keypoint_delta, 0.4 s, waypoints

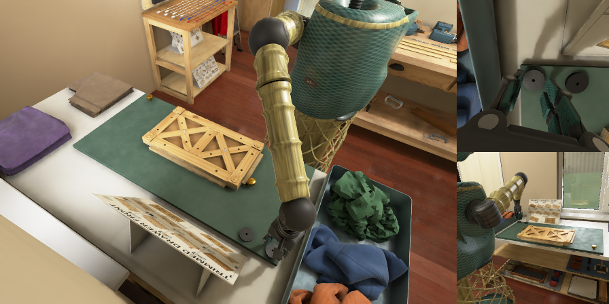R 205 752 260, 0 100 0, -72 0 70, 42. Base. Camera 825, 5 76 65, 100 -7 0

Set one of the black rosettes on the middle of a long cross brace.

R498537500513499488487499512 B500500500
